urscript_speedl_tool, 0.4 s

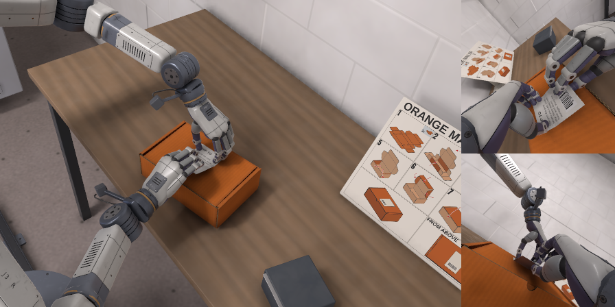R -51 864 758, 53 51 68, 33 -86 39, 21, tips 15 39 124, 20 72 128, 4 78 125, -12 71 122, -27 80 110. L 2 880 824, 1 100 -1, -78 1 62, 43, tips 16 -19 124, 21 -77 126, 4 -76 125, -12 -77 122, -27 -79 109. Base. Camera 1798, 5 73 68, 100 -7 0

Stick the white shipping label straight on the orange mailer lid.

speedl(in_tool([-0.048, -0.022, -0.075, 0.00, 0.00, 0.00]), a=5) # right
rq_move(198) # right
set_thumb([0.000, 0.000, 0.000]) # right
set_index([0.000, 0.011, 0.000]) # right
set_middle([0.000, 0.000, 0.000]) # right
set_ring([0.001, 0.013, 0.000]) # right
set_little([-0.001, 0.005, -0.001]) # right
speedl(in_tool([0.000, 0.000, 0.000, 0.00, 0.00, 0.00]), a=5) # left
rq_move(138) # left
set_thumb([-0.002, 0.003, 0.003]) # left
set_index([0.000, 0.000, 0.000]) # left
set_middle([0.000, 0.000, 0.000]) # left
set_ring([0.000, 0.000, 0.000]) # left
set_little([0.000, 0.000, 0.000]) # left
set_base([0.000, 0.000, 0.000])
